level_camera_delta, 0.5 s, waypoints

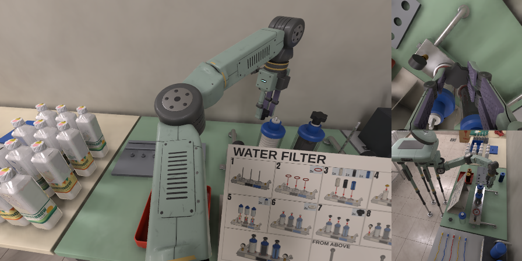R 235 332 542, 0 100 1, 82 0 57, 37. Base. Camera 544, 0 61 79, 100 0 0

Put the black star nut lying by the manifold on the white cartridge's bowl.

R507419434499394500492 B500500500
